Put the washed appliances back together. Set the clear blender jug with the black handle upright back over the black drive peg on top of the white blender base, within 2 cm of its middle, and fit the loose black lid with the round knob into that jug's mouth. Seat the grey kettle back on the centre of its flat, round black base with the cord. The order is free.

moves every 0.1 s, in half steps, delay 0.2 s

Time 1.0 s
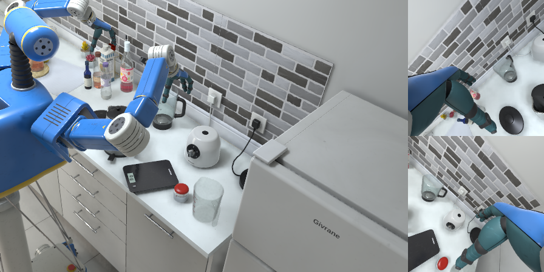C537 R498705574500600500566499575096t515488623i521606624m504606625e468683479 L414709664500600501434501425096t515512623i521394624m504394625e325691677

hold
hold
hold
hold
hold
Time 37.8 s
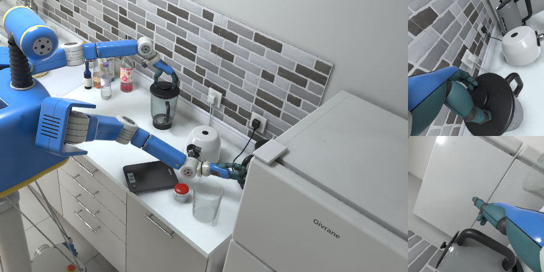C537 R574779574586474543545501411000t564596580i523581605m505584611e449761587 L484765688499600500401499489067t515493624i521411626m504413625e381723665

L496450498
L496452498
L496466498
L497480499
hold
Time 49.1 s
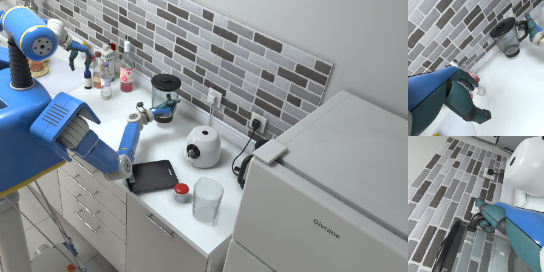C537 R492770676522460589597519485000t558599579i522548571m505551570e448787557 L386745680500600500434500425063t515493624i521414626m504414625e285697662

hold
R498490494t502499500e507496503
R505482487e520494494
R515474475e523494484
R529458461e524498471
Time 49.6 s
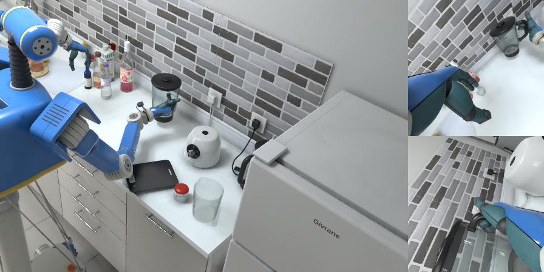C537 R492770675522460589597520485000t562597579i522548571m505551570e448786557 L386745680500600499434500425063t515493624i521414626m504414626e285697662

R542446445t501499500e528500459
R551436433i500500499e534498450
R555430428e536494446
R556428426504502499500e539488447
R556426426
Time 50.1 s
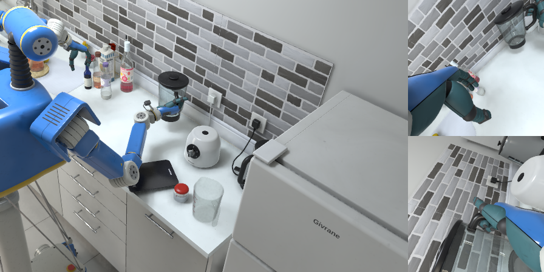C537 R502759664522460589597520485000t563596579i522547571m505551570e456786547 L386745680500600499434500425063t515493624i521414626m504414625e285697662

R555428428
R555426428
R555428428503502501500
R555430428
R557430427e549450440
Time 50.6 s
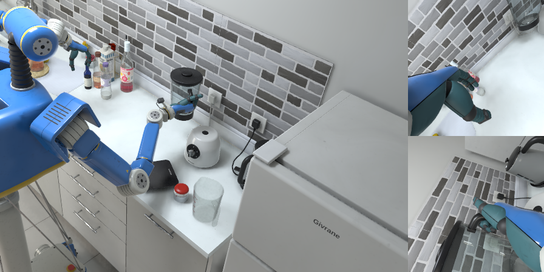C537 R517742645522459589597519484000t563596579i522547571m505551570e466781532 L386745680500600499434500425063t515493624i521414626m504414625e285697662

R557430425e550442435
R559446423
R561468419503502501500
R554504427
R544530441
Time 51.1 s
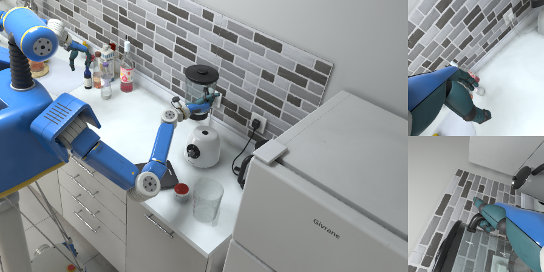C537 R535727624523459588597519484000t563596579i522547571m505551570e478768512 L386745680500600500434500425063t515493624i521414626m504414625e285697662

R527536462
R514526478
R503508491
R496498498
hold
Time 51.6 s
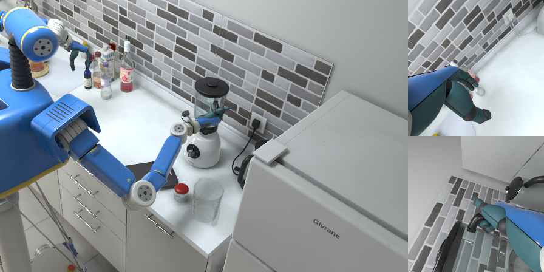C537 R543736615523459588597519483000t563596579i522547571m505551570e474770505 L386745680500600500434500425063t515493624i521414626m504414625e285697662

hold
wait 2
R493490497
R490488500
hold
R492490498502500499500
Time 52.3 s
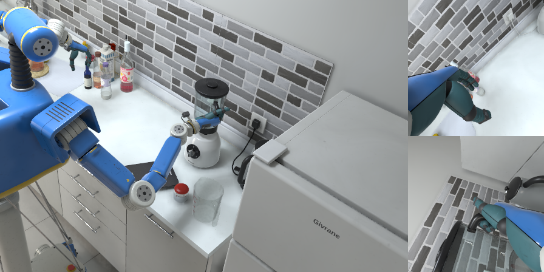C537 R543736615523459588597519483000t563596579i522547571m505551570e474770505 L386745680500600500434500425063t515493624i521414626m504414625e285697662

hold
hold
R497504499
R499518498502500503500
R498526497
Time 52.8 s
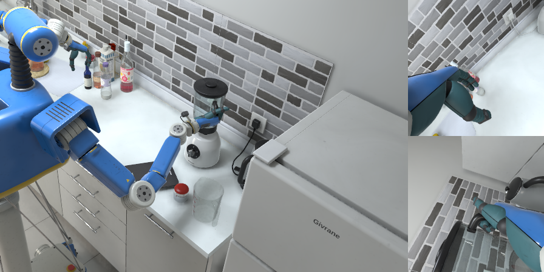C537 R542735615523459588597518483000t563596579i522546571m505551570e474771506 L386745680500600500434500425063t515493624i521414626m504414626e285697662

R498522497
R496518498
R496514498
R496506498
R494498499
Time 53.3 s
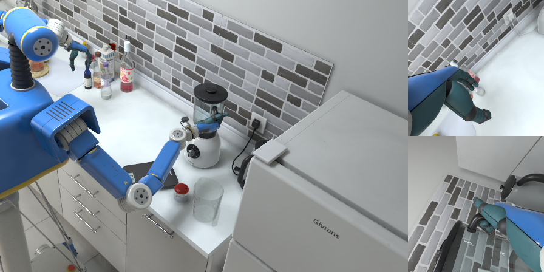C537 R543743615524460588597519483000t563596579i522546571m505551570e471775506 L386745680500600500434500425063t515493624i521414626m504414626e285697662

hold
hold
R497494499 L497498499
hold
hold
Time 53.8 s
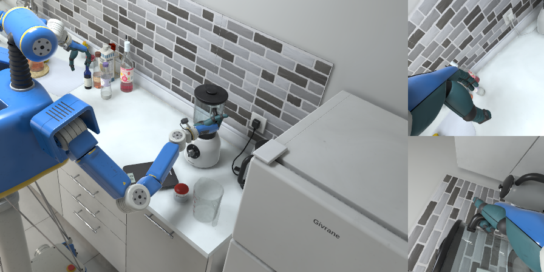C537 R543744615524460588597519483000t563596579i522547571m505551570e470775507 L386745680500600500434500425063t515493624i521414626m504414625e285697662

hold
R498496497500500500500
Ri500502506m500501507
Rt501500501i500512521m500510526
Ri501529531m500523537
Ri501529526m500533533
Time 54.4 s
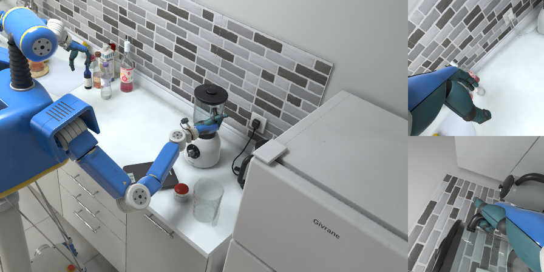C537 R543744615524460589597519483000t563596579i522547574m505551574e470775506 L386745680500600500434500425063t515493624i521414626m504414625e285697662

Ri501526515m500533519
Ri501515505m500519506
Ri500506501m500505501
Ri500501500m500497499
R501498487
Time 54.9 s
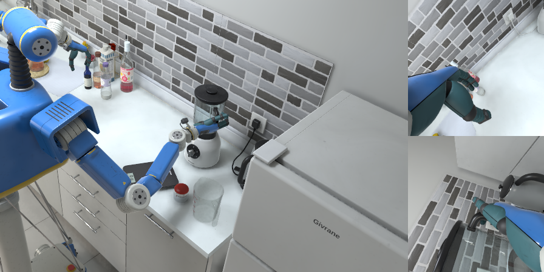C537 R543744615524460588597519483000t564596580i523581605m505588612e470775507 L386745680500600500434500425063t515493624i521414626m504414625e285697662

R507498471i500499500
R513496448i500499500
R516494428
R498480422
R467464426
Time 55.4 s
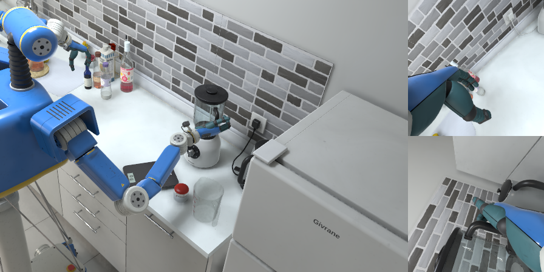C537 R545744608524460588597519483000t564596580i523581605m505584611e469775502 L386745680500600500434500425063t515493624i521414626m504414626e285697662

R442454440
R431452452
R443460469
R459472479
R479484490
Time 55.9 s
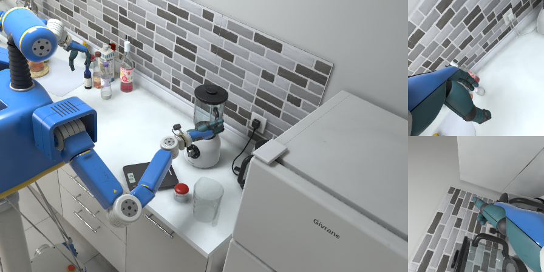C537 R533734591524460588597520483000t564596580i523581605m505584611e465765481 L386745679500600500434500425063t515493624i521414626m504414625e285697662

hold
hold
hold
hold
R496496498
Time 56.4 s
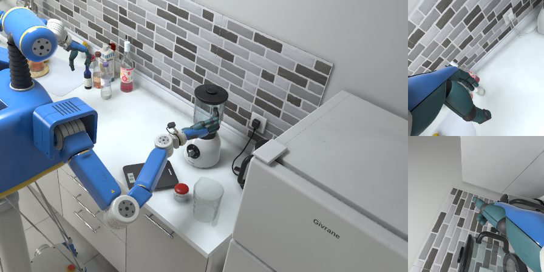C537 R530732590524460588597519483000t564596580i523581605m505584611e464764479 L386745680500600500434500425063t515493624i521414626m504414625e285697662

hold
hold
hold
hold
hold
hold
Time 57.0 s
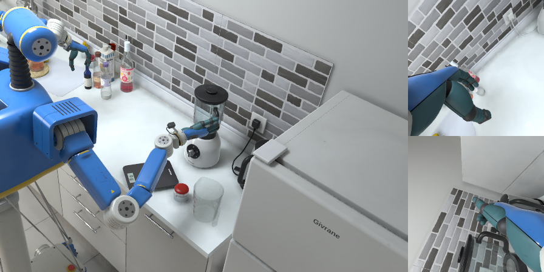C537 R530732590524460588597519483000t564596580i523581605m505584611e464764479 L386745680500600500434500425063t515493624i521414626m504414625e285697662

hold
hold
hold
hold
hold
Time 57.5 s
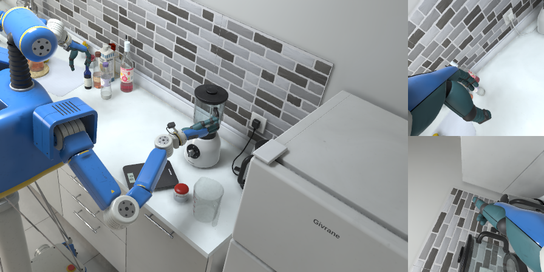C537 R530732590524460588597519483000t564596580i523581605m505584611e464764479 L386745680500600500434500425063t515493624i521414626m504414625e285697662

done
